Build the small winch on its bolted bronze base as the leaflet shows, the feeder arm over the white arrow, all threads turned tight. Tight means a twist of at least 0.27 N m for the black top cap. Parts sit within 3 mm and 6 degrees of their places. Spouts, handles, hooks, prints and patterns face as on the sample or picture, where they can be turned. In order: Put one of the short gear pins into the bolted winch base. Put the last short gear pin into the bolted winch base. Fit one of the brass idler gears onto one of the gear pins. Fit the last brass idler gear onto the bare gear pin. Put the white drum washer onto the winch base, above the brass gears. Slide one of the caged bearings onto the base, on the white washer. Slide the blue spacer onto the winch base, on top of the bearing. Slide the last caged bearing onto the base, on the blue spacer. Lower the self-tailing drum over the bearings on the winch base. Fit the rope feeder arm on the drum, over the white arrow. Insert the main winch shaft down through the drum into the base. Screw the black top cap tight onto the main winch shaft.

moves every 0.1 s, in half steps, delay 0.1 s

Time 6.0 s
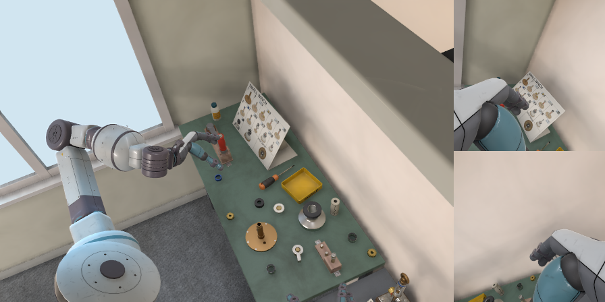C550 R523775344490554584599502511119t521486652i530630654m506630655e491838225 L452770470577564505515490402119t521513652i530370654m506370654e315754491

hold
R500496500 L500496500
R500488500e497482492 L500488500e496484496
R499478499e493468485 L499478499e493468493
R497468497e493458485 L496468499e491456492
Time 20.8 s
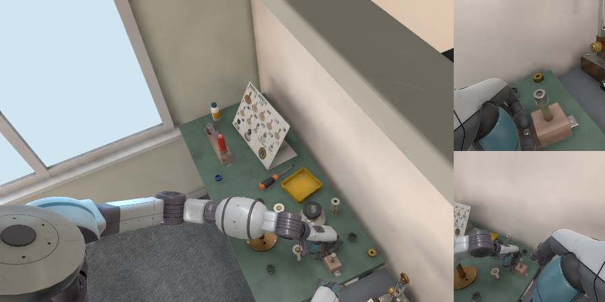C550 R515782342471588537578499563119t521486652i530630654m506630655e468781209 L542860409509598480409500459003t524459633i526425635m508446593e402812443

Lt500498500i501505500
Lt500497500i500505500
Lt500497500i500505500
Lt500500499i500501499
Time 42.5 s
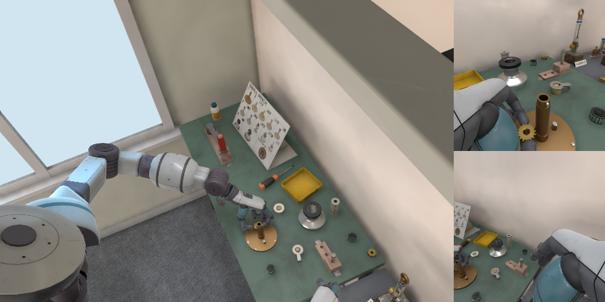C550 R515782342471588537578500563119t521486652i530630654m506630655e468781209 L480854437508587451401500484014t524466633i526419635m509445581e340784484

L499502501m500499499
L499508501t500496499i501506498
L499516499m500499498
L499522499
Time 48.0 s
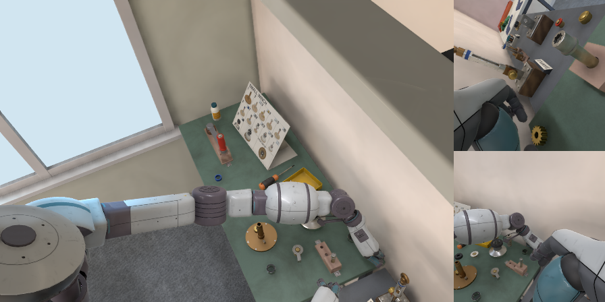C550 R515782342471588537578500563119t521486652i530630654m506630655e468781209 L583855408545588516467500595026t524474633i525410635m509446592e445780423

L508516500
L516530501499498499500
L513532498
L506526500e522482466
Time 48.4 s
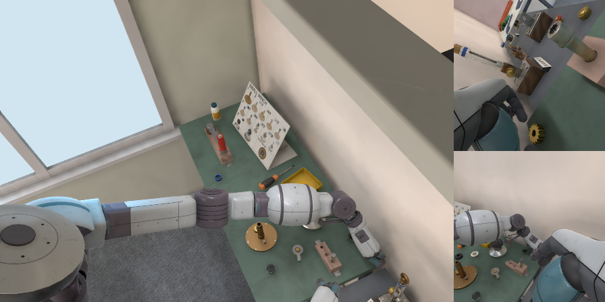C550 R515782342471588537578500563119t521486652i530630654m506630655e468781209 L585859408545588515467501594026t524474633i525410635m509446592e449777415

L503512500e515486481
Le506494494
hold
hold
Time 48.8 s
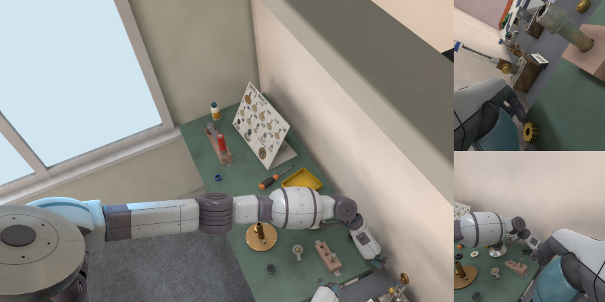C550 R515782342471588537578500563119t521486652i530630654m506630655e468781209 L585861408545588515466501594026t524474633i525410635m509446592e451776413

Lt500498500i500501500
Lt500495500i500504500
hold
Lt500496500i500504501
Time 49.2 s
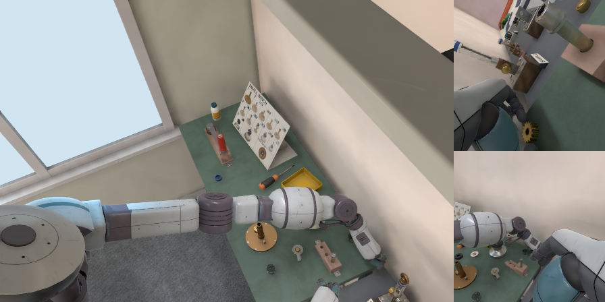C550 R515782342471588537578500563119t521486652i530630654m506630655e468781209 L585861408545588516466501594020t524470633i525413635m509446592e451776413

Li500504501
Li500505500
Lt500498500i501505500
Lt500497500i501505500
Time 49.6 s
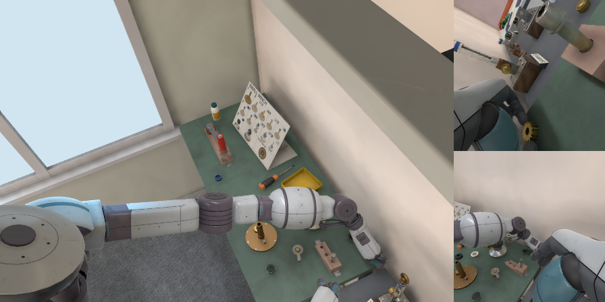C550 R515782342471588537578500563119t521486652i530630654m506630655e468781209 L585861408545588516466501594016t524468633i526418635m509446592e451776413

Lt500502500i501505500
Lt500500499i500501499
Lt500498498i500502498m500500498
Lt501494498i501503498m500501496
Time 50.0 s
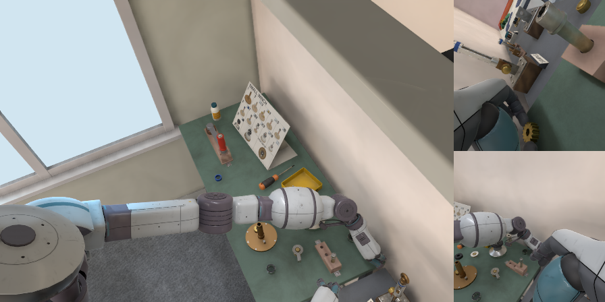C550 R515782342471588537578500563119t521486652i530630654m506630655e468781209 L585861408545588516466501594015t524468633i526420635m509445592e451776413

L499496501
L496480504500494500500t501495499i501505499m500500496
L489462512500488500500t500497500m500500496
L471460525500482500500i500504499m500500496
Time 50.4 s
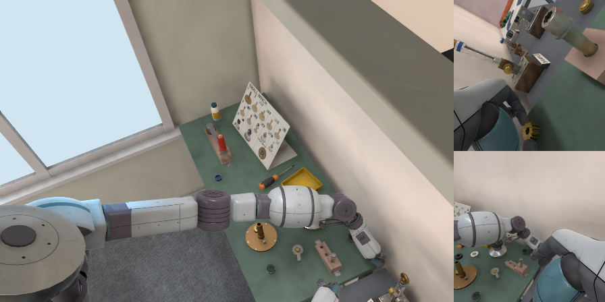C550 R515782342471588537578500563119t521486652i530630654m506630655e468781208 L584857409544588518462500593013t525466633i526420635m509446587e446779422

L453468535499478501500t500497499i500505498m500500496
L437480542499474501500t500496498i501506498m500500496
L425482544499470499500m500500496e413512614
L410490542499466499500m500500497e405510608
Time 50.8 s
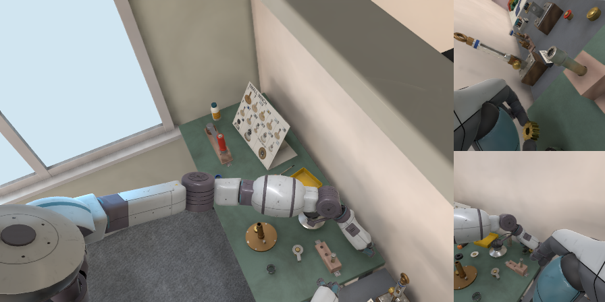C550 R515782342471588537578499563119t521486652i530630654m506630655e468781208 L572852418540588526445500583012t525466633i526420635m509446582e429783445

L403494535497466500500m500499497e404516588
L402494525499466501500e408526567
L400494515499464501500e411532550
L401496505500464500500
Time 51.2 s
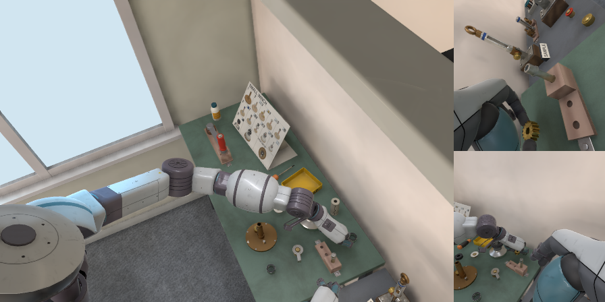C550 R515782342471588537578500563119t521486652i530630654m506630655e468781208 L550851424532588534425501567013t525466633i526420635m509445579e409788461

L402492498500464500500
L399494492499464501500
L399492489501464501500
L399492487501464501500
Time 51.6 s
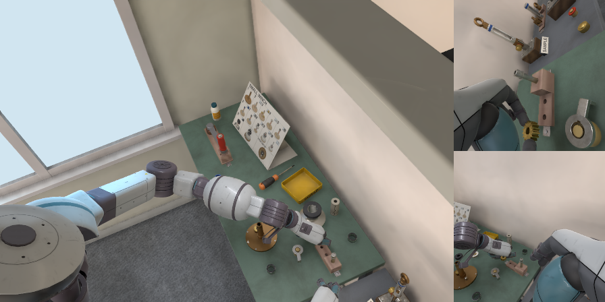C550 R515782342471588537578500563119t521486652i530630654m506630655e468781208 L528849423522588541411501545013t525466633i526420635m509445579e392796465

L399496487500464503500
L399500492500462503500e446528501
L400502498501462501500
L401506505501464501500
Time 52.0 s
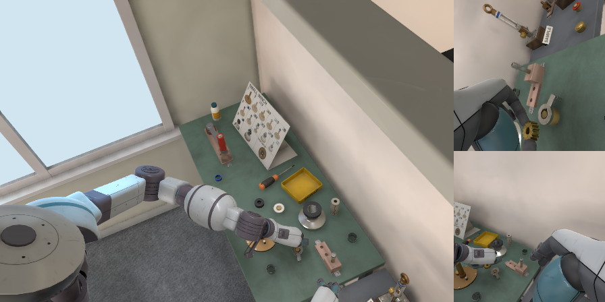C550 R515782342471588537578500563119t521486652i530630654m506630655e468781208 L505848422511589545402502520013t525466633i526420635m509445579e378803466

L404514513500468503500
L416522519502476504500
L440526520502486504500
L465522513
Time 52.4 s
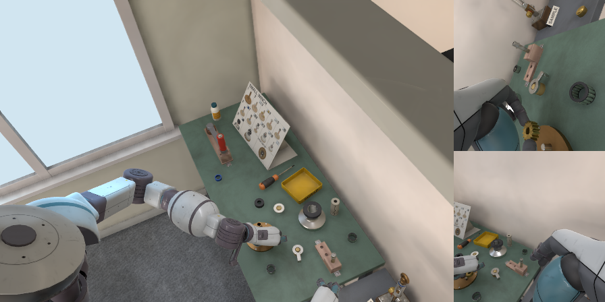C550 R515782342471588537578499563119t521486652i530630654m506630655e468781209 L487851425502589546400501503013t525466633i526420635m509445579e365806467

L485514507
hold
hold
hold
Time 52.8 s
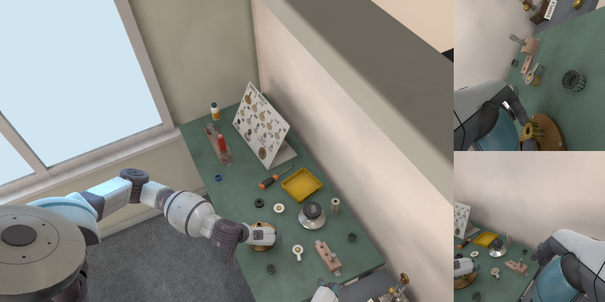C550 R515782342471588537578500563119t521486652i530630654m506630655e468781209 L485853426501589546400500502013t525466633i526420635m509445579e363806467

L501502501
L502504504497500500500
L500512503e497494506
L499518501
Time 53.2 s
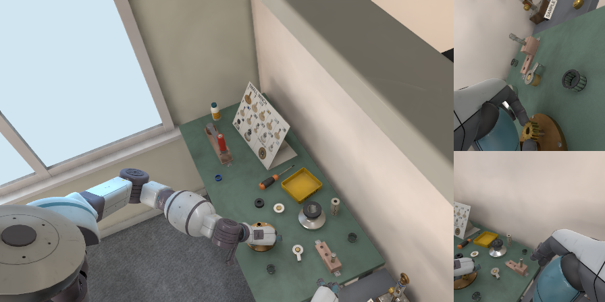C550 R515782342471588537578500563119t521486652i530630654m506630655e468781209 L485854427501589545400500502013t525466633i526420635m509445579e363805468

L500522500
L500520500
L500512500
hold
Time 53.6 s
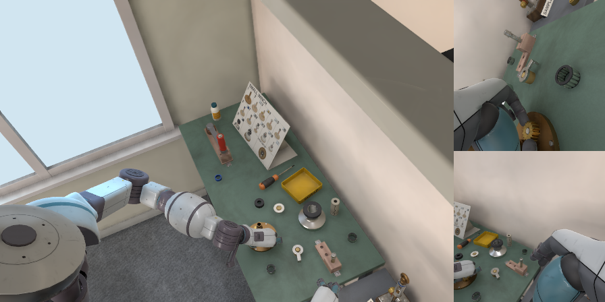C550 R515782342471588537578500563119t521486652i530630654m506630655e468781209 L485858427501589545400500502013t525466633i526420635m509445579e363806467

hold
hold
Lt500498499i500503499
Lt500499500i500501500
Lt500501500i500499500
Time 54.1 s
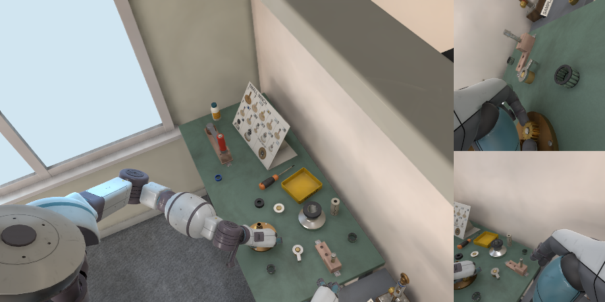C550 R515782342471588537578500563119t521486652i530630654m506630655e468781209 L485858427501589545400500502013t525466633i526420636m509445579e363806467

hold
Lt500502500i500499500
hold
Lt500506500i500495499m500500501
Lt500507500i499490499m500501507
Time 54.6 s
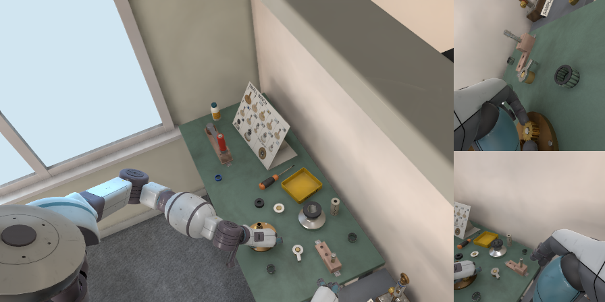C550 R515782342471588537578500563119t521486652i530630654m506630655e468781209 L485858427501589545400500502018t524469634i526417636m509445579e363806467

Lt500505500i499492500m500502509
Lt500501500i499497500m500501509
Lm500499507
Lm500499505
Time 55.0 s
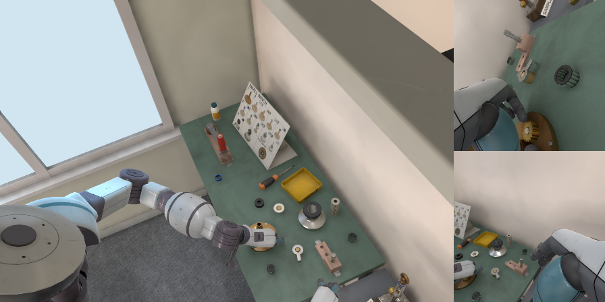C550 R515782342471588537578500563119t521486652i530630654m506630655e468781209 L485858427501589545400500502025t524474633i525410635m509446589e363806467

hold
hold
L500478497t499503501i499497501
L500452494
L501428490494496500500t500503501
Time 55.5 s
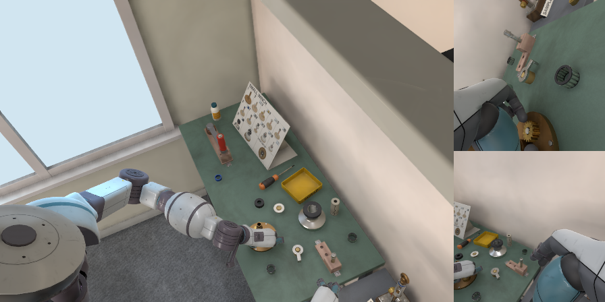C550 R515782342471588537578500563119t521486652i530630654m506630655e468781209 L485855426501589545400500502027t524475634i524409636m509446592e363805468

L500416486486490500500
L498408490480484500500e520482511
L496410502476480499500e514480514
L492418523473478499500e498478520
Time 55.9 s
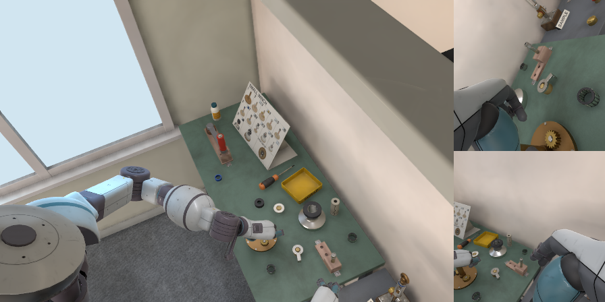C550 R515782342471588537578500563119t521486652i530630654m506630655e468781209 L485837424499594535400501494030t524477635i524407636m509446592e367802470

L487434543472478498500
L490456568472478495500
L495484586473478494500
L505506593473478494500
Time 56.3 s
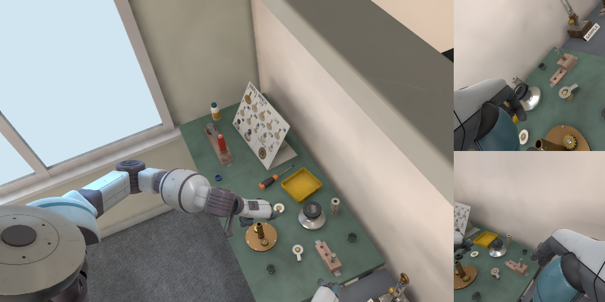C550 R515782342471588537578500563119t521486652i530630654m506630655e468781209 L483825434497599514403500477030t524477635i524407636m509446592e359797475

L513518593473478491500
L520528589474478489500
L527534581474478489500
L537544571476478488500e487512490
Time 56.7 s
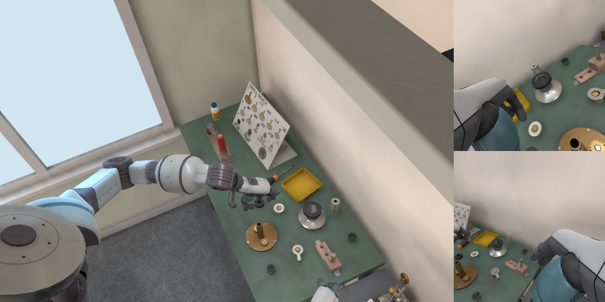C550 R515782342471588537578500563119t521486652i530630654m506630655e468781208 L486829452502600494408500462030t524477635i524407636m509446592e351797476

L542554560476476485500e497522483
L545566543477476484500
L542576523477478484500
L534576508480480483500
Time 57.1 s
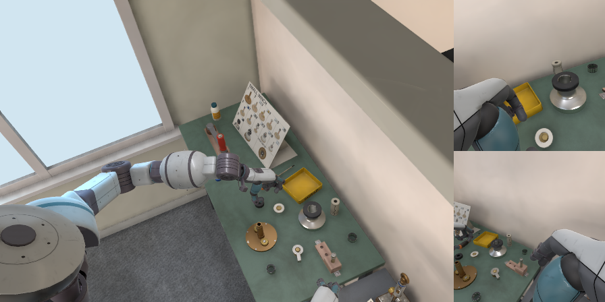C550 R515782342471588537578500563119t521486652i530630654m506630655e468781209 L496842463514596477415499447030t524477635i524407636m509446592e351803471

L525574497484482485500
L515558490490486490500
L510536490497492494500
L504518493500498497500
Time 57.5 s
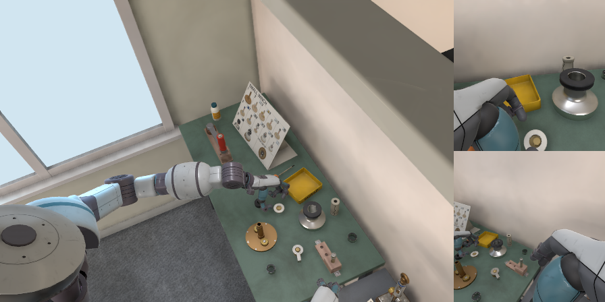C550 R515782342471588537578500563119t521486652i530630654m506630655e468781209 L501854463525591468422499437030t524477635i524407636m509446592e351811464

hold
hold
hold
L504514496
L508526491
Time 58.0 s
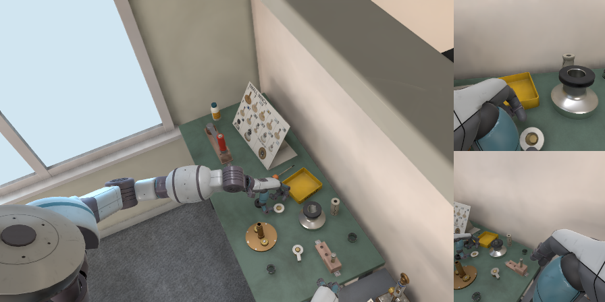C550 R515782342471588537578500563119t521486652i530630654m506630655e468781209 L501856462526591468422500437030t524477635i524407636m509446592e351812463

L505528491
L503522497
hold
L500504500
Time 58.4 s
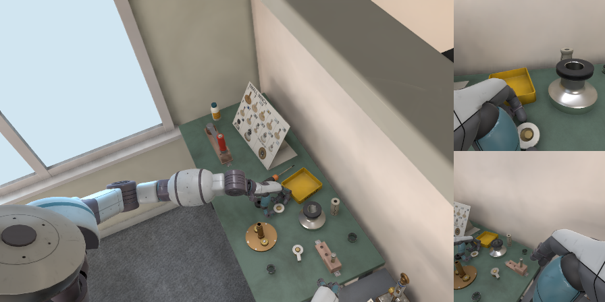C550 R515782342471588537578500563119t521486652i530630654m506630655e468781209 L503862461526591468422500437030t524477635i524407636m509446592e352814461

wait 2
Lt500498499i500501499
Lt500495499i501505499
hold
Li501504500
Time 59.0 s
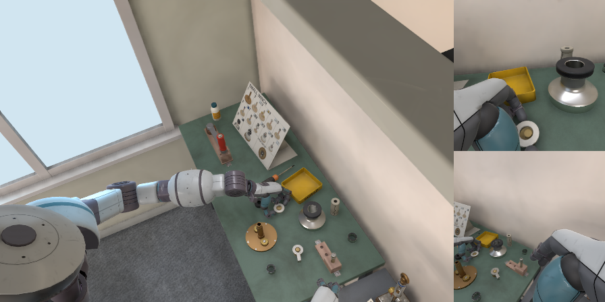C550 R515782342471588537578500563119t521486652i530630654m506630655e468781209 L503862461526591468422500437024t524473634i525411635m509446592e352814461

Lt500500499i500501500
Lt500498499i500502499m500500499
Lt500496499i500504499m500501496
hold
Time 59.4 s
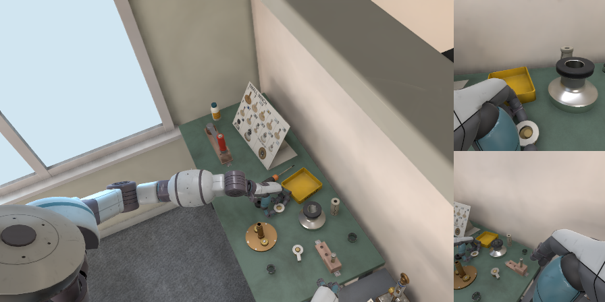C550 R515782342471588537578500563119t521486652i530630654m506630655e468781209 L503862461526591468422500437023t524472633i525412635m509446591e352814461

L500496500i501504499m500500496
L499480499500502500500t501496499i501504499m500500496
L498458496500506500500m500500496
L493436487500516500500i500505499m500500496
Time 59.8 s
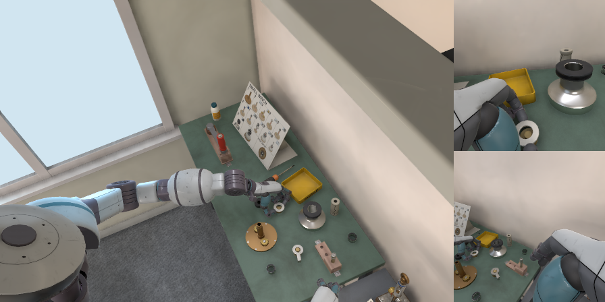C550 R515782342471588537578500563119t521486652i530630654m506630655e468781209 L502857460526591468421500439022t525472633i525412635m509446586e352812462

L484424476500522500500
L475420462500526500500t500496499m500500496e483454544
L468424450500528500500
L463430443499530501500
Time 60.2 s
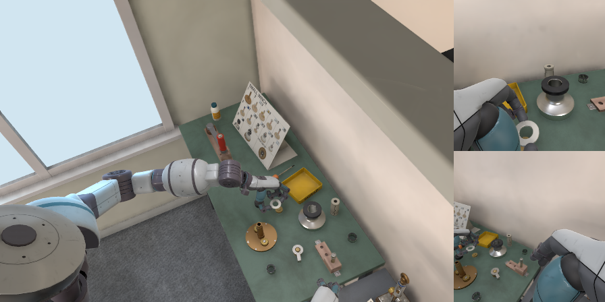C550 R515782342471588537578500563119t521486652i530630654m506630655e468781209 L497841453520591465411501454022t525472633i525413635m509446581e349804471

L459440436497530500500m500499498
L455450432497528500500
L453464430499528501500
L459488436499526501500m500499499
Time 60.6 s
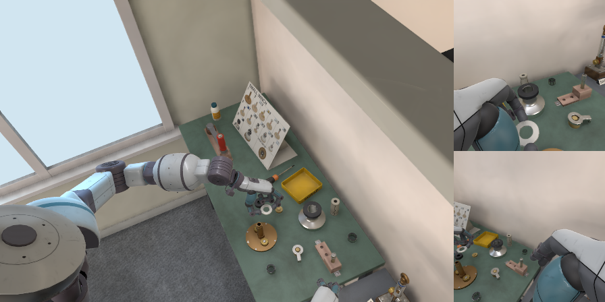C550 R515782342471588537578500563119t521486652i530630654m506630655e468781209 L488830439512592462404501473022t525472633i525413635m509445579e344798475

L468512450497520503500
L481530468497514503500
L491534486497508500500
L497524494
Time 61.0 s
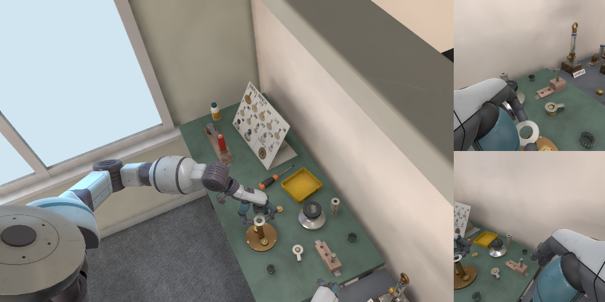C550 R515782342471588537578500563119t521486652i530630654m506630655e468781209 L483834431507591460401501483023t525472633i525413635m509445579e341798475

L499508499500502500500
hold
hold
L500504500500500497500
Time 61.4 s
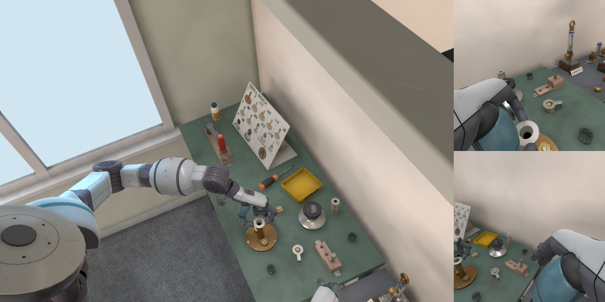C550 R515782342471588537578500563119t521486652i530630654m506630655e468781209 L482835431507591460401501484023t525472633i525413635m509445579e341798475

L497508500500500494500
L497514500
L500516500
L500518500
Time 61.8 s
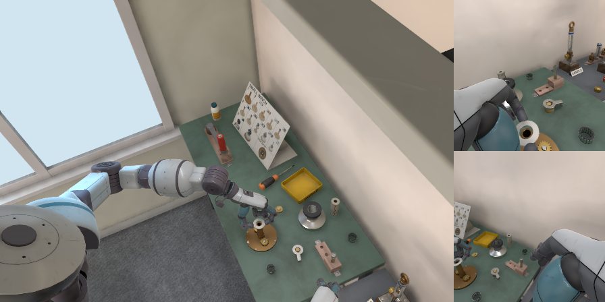C550 R515782342471588537578500563119t521486652i530630654m506630655e468781209 L482838431509591460401503484023t525472633i525413635m509445579e340799474

L500520500
L500522500501500499500
L500526500
L500536500
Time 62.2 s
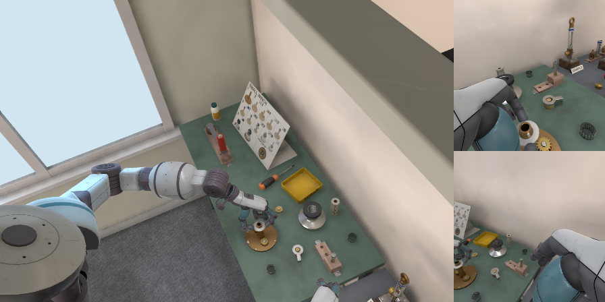C550 R515782342471588537578500563119t521486652i530630654m506630655e468781209 L482843431510591460401504484023t525472633i525413635m509445579e339801473

L500548500
L500554500
L500552500
L500540500
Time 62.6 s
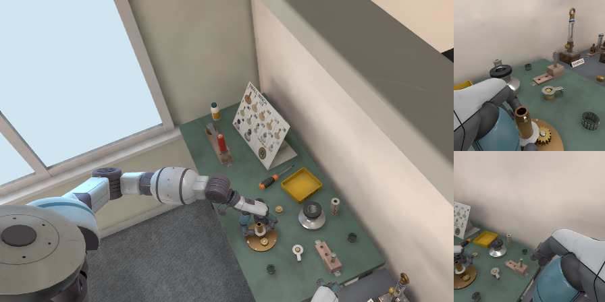C550 R515782342471588537578500563119t521486652i530630654m506630655e468781209 L482853431510591460401504485023t525472633i525413635m509445579e338804470

L500528500
L500514500
hold
hold
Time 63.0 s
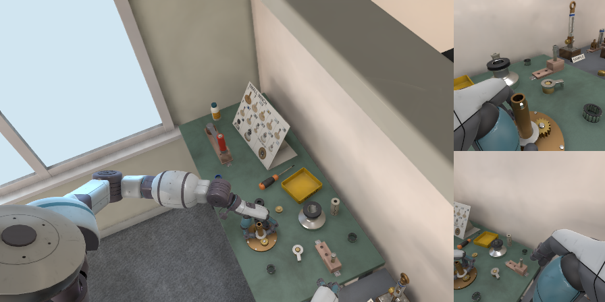C550 R515782342471588537578500563119t521486652i530630654m506630655e468781209 L482857431510591460401504484023t525472633i525413635m509445579e338805469

Lt500497500i501504499
Lt500499500i500501500
Lt500501500i500499500
hold
Lt500501500i500499500
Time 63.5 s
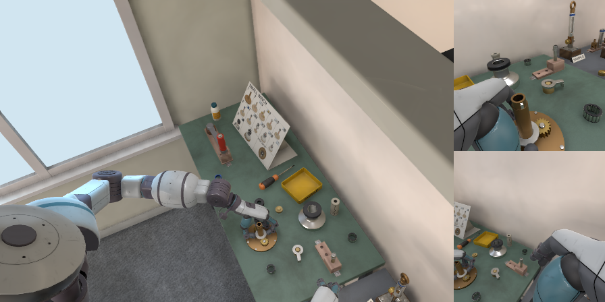C550 R515782342471588537578500563119t521486652i530630654m506630655e468781209 L482857431510591460401504484025t525473634i525411636m509445579e338805469

Lt500501500i500499500
Lt500504500i500497500
Lt499505502i499496500
Lt499504501m500501502
Lt500501500m500501507
Lm500502509
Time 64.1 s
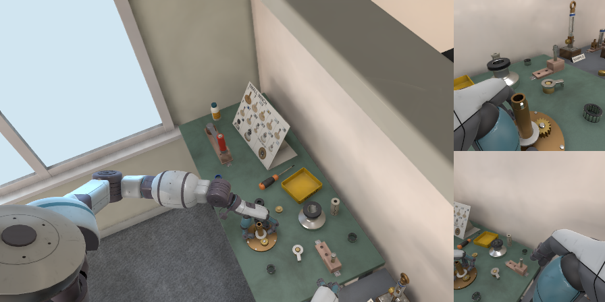C550 R515782342471588537578500563119t521486652i530630654m506630655e468781209 L482857431510591460401504484031t524478635i524407636m509445580e338805469

Lt500499500m500501509
Lm500500507
L500498500m500499505
L500494500
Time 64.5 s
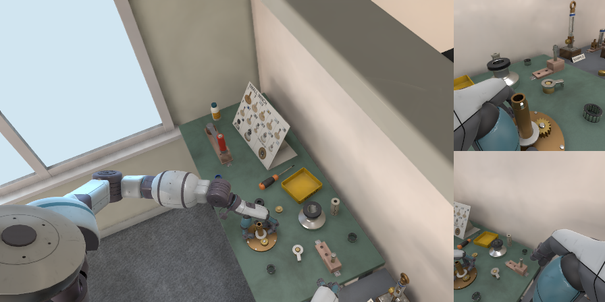C550 R515782342471588537578500563119t521486652i530630654m506630655e468781209 L482857431510591460401504484030t524477634i524407636m509446591e338805469

L500476503
L497452506
L497424514500496500500
L496406521499492501500
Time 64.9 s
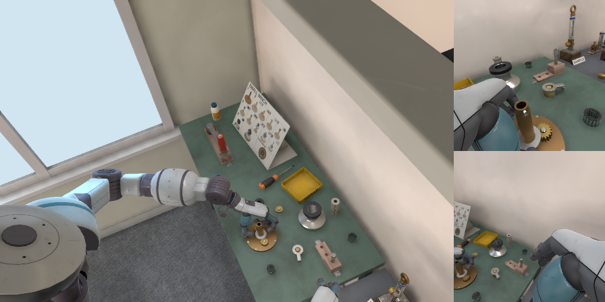C550 R515782342471588537578500563119t521486652i530630654m506630655e468781209 L482850432510591460401504484030t524477635i524407636m509446592e338802471

L502394521499490501500
L510396513500490503500
L521412487500490503500e536486512
L529436458499490501500
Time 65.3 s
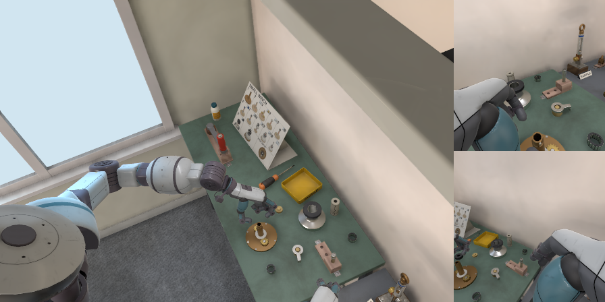C550 R515782342471588537578500563119t521486652i530630654m506630655e468781209 L483828435512591461403503476030t524477635i524407636m509446592e341797476

L531470427499490501500
L526504409499490501500
L515538406501490501500
L505562414501490501500
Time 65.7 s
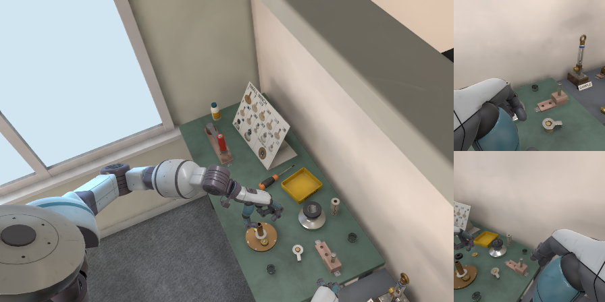C550 R515782342471588537578500563119t521486652i530630654m506630655e468781209 L489824419514591461405501469030t524477635i524407636m509446592e351806468

L497580425500490500500
L494588436500490500500
L495592448500490500500
L498588459500492500500
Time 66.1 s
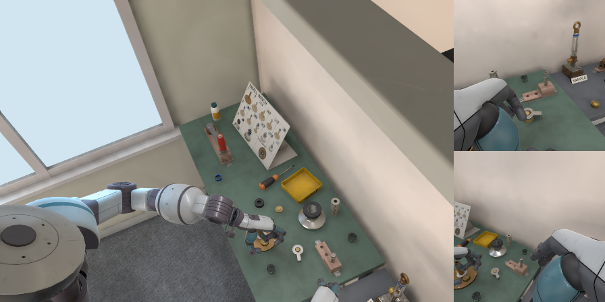C550 R515782342471588537578500563119t521486652i530630654m506630655e468781209 L489841404516591462408501462030t524477635i524407636m509446592e350818456

L499570472
L502544483e497514483
L503520494
hold
